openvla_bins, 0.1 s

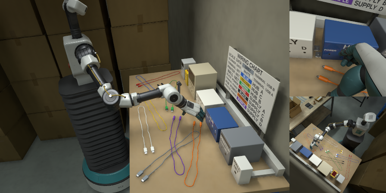R 282 106 1144, 21 59 78, 94 9 -32, 90, tips 15 -12 123, 19 106 124, 4 81 121, -13 90 122, -28 97 106. Base. Camera 1658, -10 -84 -53

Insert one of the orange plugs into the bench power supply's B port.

128 128 128 128 128 128 188 128 128 128 128 128 128 129 127 121 129 125 114 129 119 107 128 128 128
